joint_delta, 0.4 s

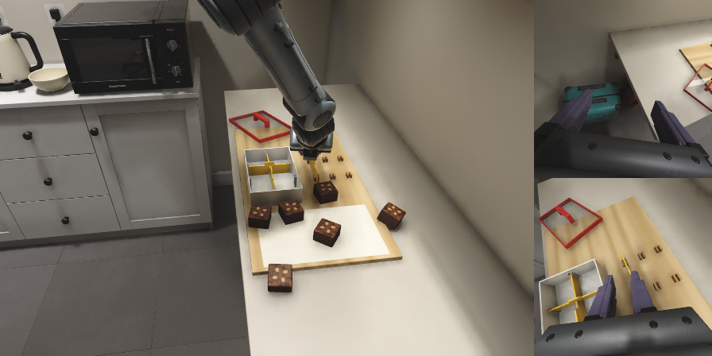R joints 21 70 -76 91 -9 14 -140, 372 -335 99, 37 57 -73, 84 -54 0, 26. L joints 21 66 -42 84 -36 14 -136, 523 385 221, 49 -54 -68, -74 -68 0, 94. Torso joints 652. Base. Camera -89 -1013 626, 36 71 -61, 89 -45 0

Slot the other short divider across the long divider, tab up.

R576448471387386601390500 L499500500500500500500500
